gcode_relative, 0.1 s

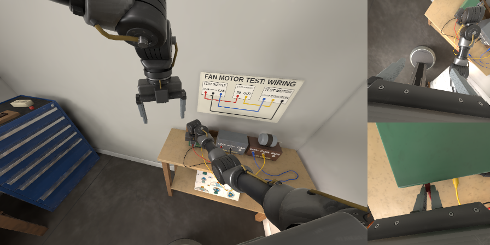R 683 -214 62, 13 -5 -99, -36 -93 0, 11. L 457 -27 525, 0 0 -100, 0 -100 0, 110. Camera 133 -19 771, 74 -17 -65, -22 -98 0

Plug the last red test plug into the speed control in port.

T1 G91 G1 X1.4 Y-1.2 Z-0.3 A0.0 B0.0 C0.0 S0.0
